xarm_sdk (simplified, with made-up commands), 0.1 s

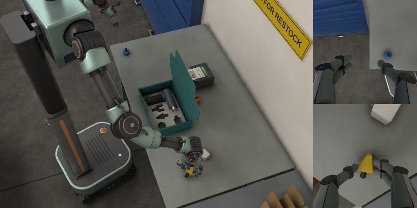R 278 -647 34, 0 -1 -100, 57 -82 1, 32, tips 0 -24 145, 12 24 146, -12 25 147. L 442 297 199, 40 7 -91, -30 -93 -20, 58, tips 0 38 145, 12 -37 147, -12 -37 147. Base. Camera -202 -1075 1475, 32 47 -82, 83 -56 0
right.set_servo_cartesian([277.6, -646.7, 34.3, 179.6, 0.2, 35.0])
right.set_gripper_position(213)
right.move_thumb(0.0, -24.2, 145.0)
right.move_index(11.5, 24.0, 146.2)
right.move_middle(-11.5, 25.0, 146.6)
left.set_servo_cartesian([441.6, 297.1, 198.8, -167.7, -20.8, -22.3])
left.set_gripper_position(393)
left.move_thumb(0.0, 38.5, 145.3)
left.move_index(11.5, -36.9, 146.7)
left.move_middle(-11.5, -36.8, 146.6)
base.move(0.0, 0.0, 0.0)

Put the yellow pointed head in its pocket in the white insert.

right.set_servo_cartesian([280.5, -633.1, 62.7, 178.7, 1.9, 43.5])
right.set_gripper_position(112)
right.move_thumb(0.0, -14.2, 142.0)
right.move_index(11.5, 16.0, 144.2)
right.move_middle(-11.5, 14.6, 143.6)
left.set_servo_cartesian([441.2, 297.0, 198.9, -167.7, -20.8, -22.3])
left.set_gripper_position(396)
left.move_thumb(0.0, 38.5, 145.2)
left.move_index(11.5, -37.1, 146.7)
left.move_middle(-11.5, -37.3, 146.7)
base.move(0.0, 0.1, 0.0)
